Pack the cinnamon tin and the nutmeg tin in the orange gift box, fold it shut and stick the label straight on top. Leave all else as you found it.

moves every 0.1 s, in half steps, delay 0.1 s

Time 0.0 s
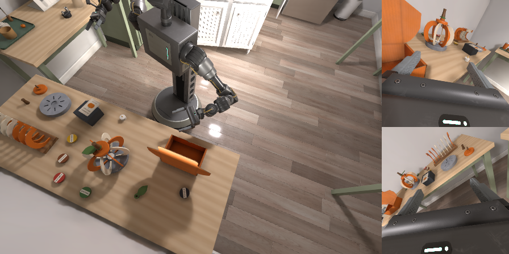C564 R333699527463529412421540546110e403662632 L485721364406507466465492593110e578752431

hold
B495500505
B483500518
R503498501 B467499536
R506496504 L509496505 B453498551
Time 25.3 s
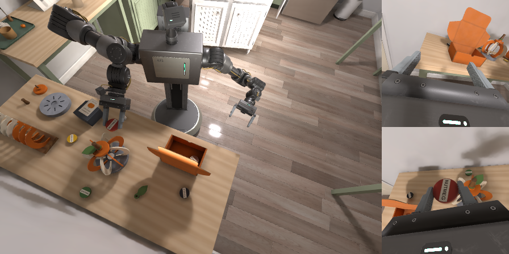C564 R425667329485556418402499518055e381612411 L578721368449507414414492550110e609752478

R616488532e614468516
R587490525e592470526
R555492517e562480523
R526496510
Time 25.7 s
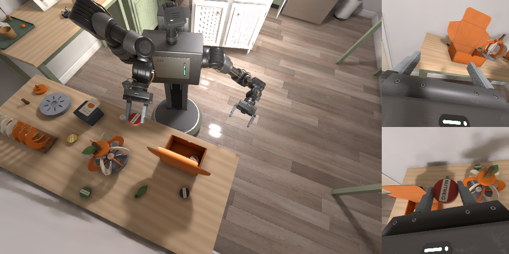C564 R446665335485556418402499518055e404605414 L579721368449507414414492550110e609752478

hold
R499500498
hold
hold
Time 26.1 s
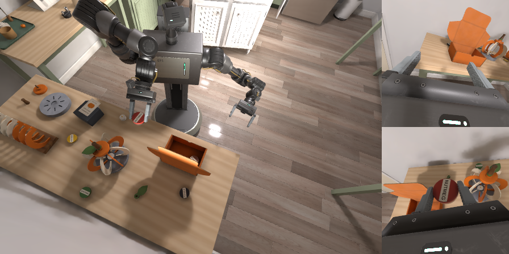C564 R448665336485556418402500518055e408604415 L578721368449507414414492550110e609752478

B497500503
B490500513
B479499529
R503496507 L503498507 B467499545
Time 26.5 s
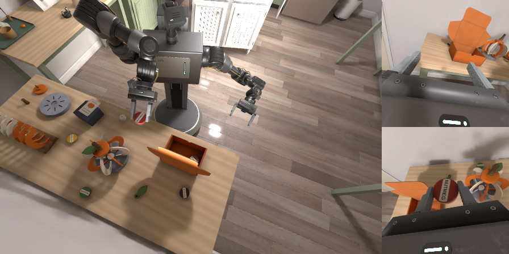C564 R451666337487556418401500516055e409604416 L581721372451507413413492548110e609752481

B458498556
B451497565
R499498503 B446496573
L498498501 B443496575
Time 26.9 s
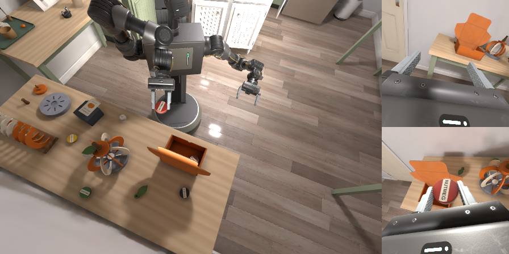C564 R475665353501556417400500499055e418604422 L596721410467507406406492533110e605752517

B443496574
R499498503 B446496570
B451497564
B458498554
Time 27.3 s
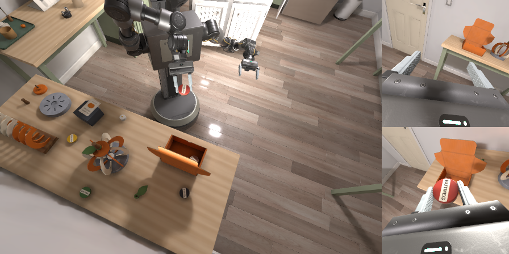C564 R499665379518556419403500478055e429604434 L606721460487507401401492512110e592751567

R498502494 B467498542
B479499528
R499504494 L499502494 B491499513
R499504492 L500502489 B503500508
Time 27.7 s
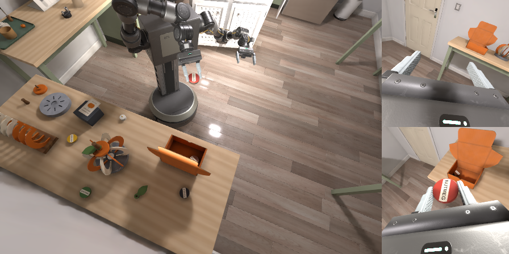C564 R509664394527555421406500467055e435604442 L606721487498507400400492501110e578752596

R499504492502500499500 B515500518
L503502497 B527500534
B538501549
R508502499 B547502561
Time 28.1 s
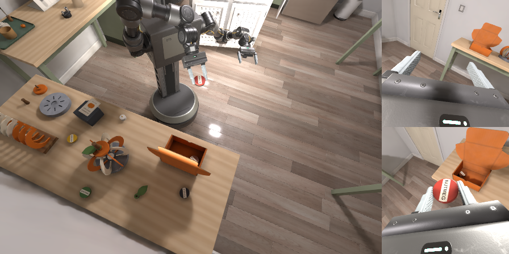C564 R519665390532556423408500462055e440604436 L611721487504507400400492496110e578752596

L504502500 B554503569
L501500502 B560504576
R504502498 B563505579
B564505580
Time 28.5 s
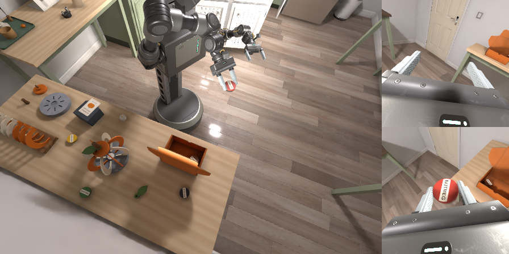C564 R560665384546556431417500444055e470604416 L630721498524507403403492476110e575751598

B562505576
B559505573
B553504564
B545503553
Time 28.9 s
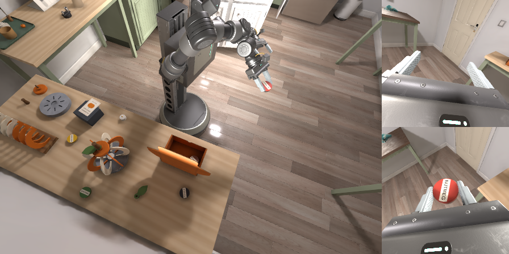C564 R604665388560556443431500427055e510604398 L647721514544507411411492455110e571751600

R494496501 B536502542
L497498499 B524501529
B513501515
R493496499 L497496497 B507501501
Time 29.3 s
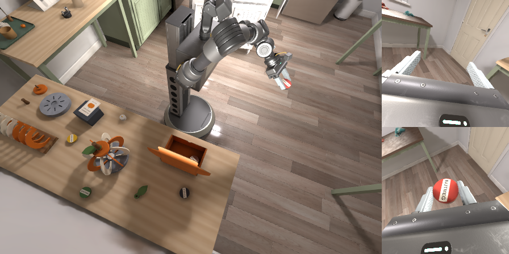C564 R626665393566556450440500420055e535604392 L655721523554507416416492446110e570752600

B512501488
B524500474
R506506493 L507504495 B538500460
L509506492 B548498448
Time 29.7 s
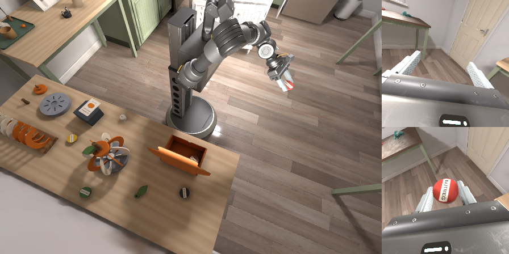C564 R627664386564555447437500423055e538604389 L662720515550506414414492449110e577752596

B556498440
R497498497 L500498496 B563497432
L498498496 B566496430
R499500498 B568495426
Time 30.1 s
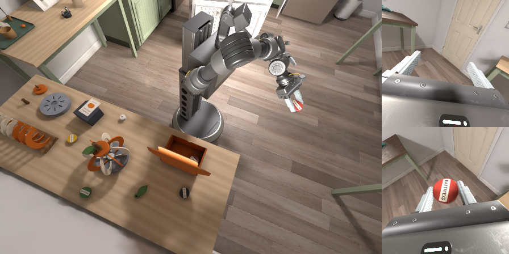C564 R630665354555556438425500434055e542604374 L686721476535507407407492464110e614752572

B567495429
B562496436
B556497442
B548497450
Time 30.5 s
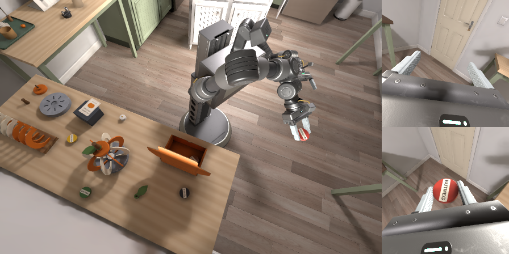C564 R626665318541556428413500450055e543604355 L705721427516507402402492483110e653752535

B538498461
B526499474
R499496507 L497498508 B514499488
L498498510 B503499494
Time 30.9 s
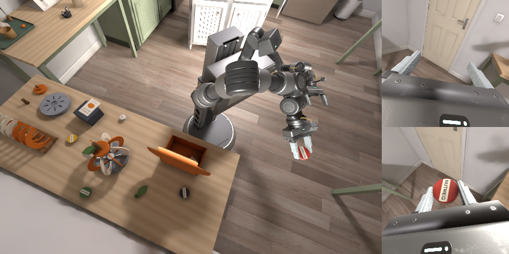C564 R621665300534556424409500460055e542604344 L710721400506507400401492493110e673752510

B497499491
B495499481
B494499471
R498502494 L499500494 B492499462
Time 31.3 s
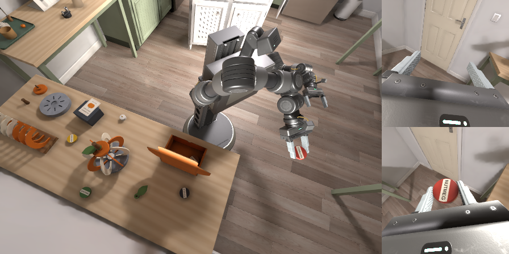C564 R615665301531556423407500463055e539604345 L708721397502507400400492497110e675752507

B490500452
R496498502 B488500444
L498498501 B486500437
B485500431
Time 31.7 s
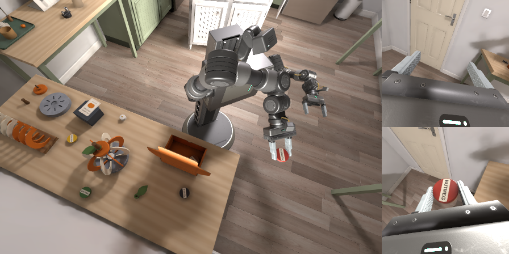C564 R594665298520556420403500476055e526604353 L700721380489507401401492511110e682752495

R498500501 L497498499 B484500425
B483500420
R498498501 B482501415
B482501412
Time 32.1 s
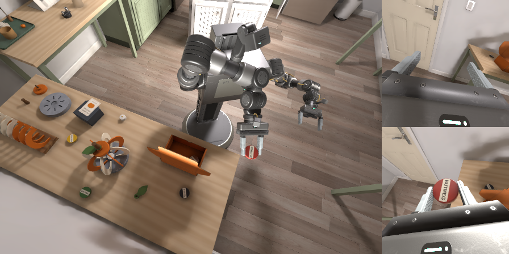C564 R562665301502556417400500497055e508604368 L682721359468507406405492531110e689752476

B481501410
L499500498 B481501410
R501500502 L500500500 B482501411
B482501413
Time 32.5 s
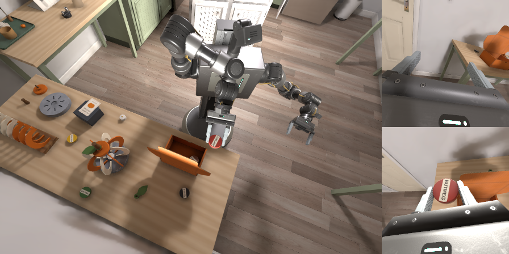C564 R526665313482556419402500522055e490604391 L657721340446507416416492554110e692752452

B482501416
B483501419
B484501424
B485501431
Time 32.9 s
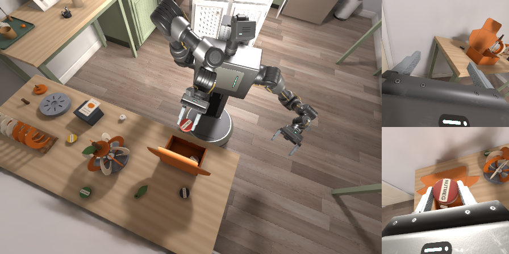C564 R496665332464556425410500543055e479604416 L630721328428507431431492571110e689752428

R502500499 B487501440
L503500501 B489500446
B490500456
B492500465
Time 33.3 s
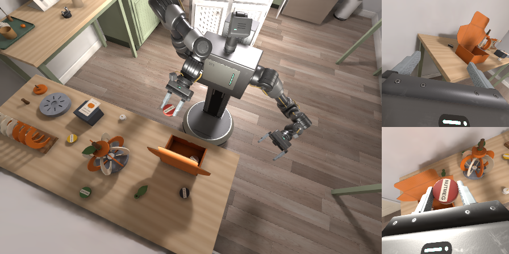C564 R478665349452556432418500558055e474604437 L609721323418507444443492582110e684752411

R502500499 L503500501 B494500474
B497500484
R503500497 L504502498
hold
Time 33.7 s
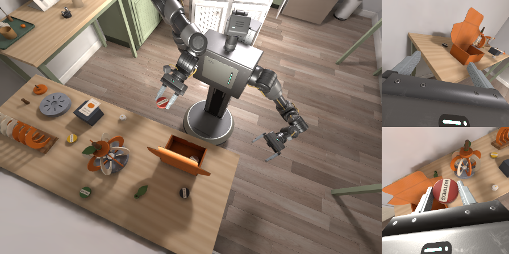C564 R471665357448556436423500563055e474604446 L600721322414507449449492586110e681752404

hold
hold
L499498503
R498500501
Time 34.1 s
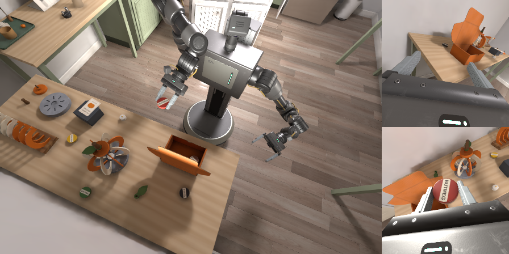C564 R472665357448556436422500563055e474604446 L601721322414507449449492586110e681752404

hold
hold
R502502499 L497498499500500500470
R504514489502498499500 L487496495499504498500
R509532476506496498500 L471492489500508496500
